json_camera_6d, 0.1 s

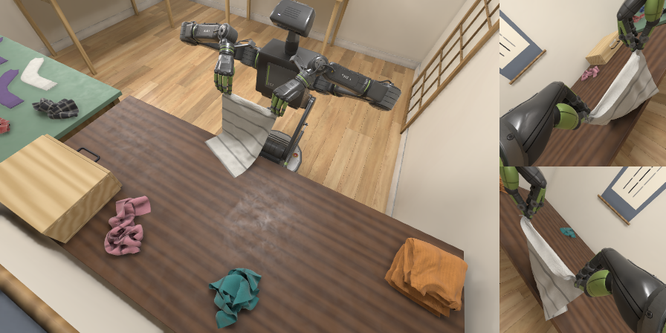R -90 -322 948, -6 79 61, -3 61 -79, 0, tips 17 38 125, 21 52 126, 4 51 126, -13 47 122, -28 49 109. L 101 -226 896, -31 67 68, 78 -23 58, 0, tips 15 -44 123, 22 -50 126, 4 -46 125, -13 -47 122, -28 -49 109. Base. Camera 886, 5 -56 -83
{"right": {"position": [-0.090, -0.322, 0.948], "rotation": [0.998, 0.067, 0.014, -0.030, 0.614, -0.789], "gripper": 0.000, "thumb": [0.017, 0.038, 0.125], "index": [0.021, 0.052, 0.126], "middle": [0.004, 0.051, 0.126], "ring": [-0.013, 0.047, 0.122], "little": [-0.028, 0.049, 0.109]}, "left": {"position": [0.101, -0.226, 0.896], "rotation": [-0.543, -0.707, 0.454, 0.782, -0.229, 0.579], "gripper": 0.000, "thumb": [0.015, -0.044, 0.123], "index": [0.022, -0.050, 0.126], "middle": [0.004, -0.046, 0.125], "ring": [-0.013, -0.047, 0.122], "little": [-0.028, -0.049, 0.109]}, "base": [0.000, 0.000, 0.000]}

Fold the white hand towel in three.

{"right": {"position": [-0.086, -0.341, 0.923], "rotation": [0.998, 0.060, 0.014, -0.024, 0.579, -0.815], "gripper": 0.000, "thumb": [0.021, 0.082, 0.099], "index": [0.018, 0.024, 0.112], "middle": [0.005, 0.037, 0.119], "ring": [-0.013, 0.047, 0.122], "little": [-0.028, 0.050, 0.109]}, "left": {"position": [0.105, -0.246, 0.872], "rotation": [-0.542, -0.706, 0.456, 0.769, -0.199, 0.608], "gripper": 0.000, "thumb": [0.021, -0.081, 0.100], "index": [0.018, -0.024, 0.111], "middle": [0.005, -0.035, 0.118], "ring": [-0.013, -0.047, 0.122], "little": [-0.027, -0.049, 0.109]}, "base": [0.000, 0.000, 0.000]}
